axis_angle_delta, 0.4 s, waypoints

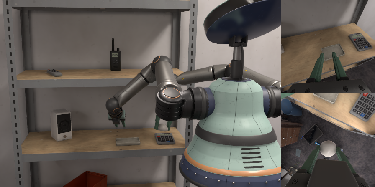R 415 184 151, -6 20 -98, 34 -92 -20, 56. L 559 375 126, 74 -19 -64, -22 -97 3, 28. Camera -1045 480 619, 97 -13 -20, -13 -99 1

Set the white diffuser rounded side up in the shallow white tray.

right position: 0.0 0.0 0.0; gripper: 5.4
left position: 6.2 2.1 -7.3; rotation: 0.02 -0.38 0.93 14.2
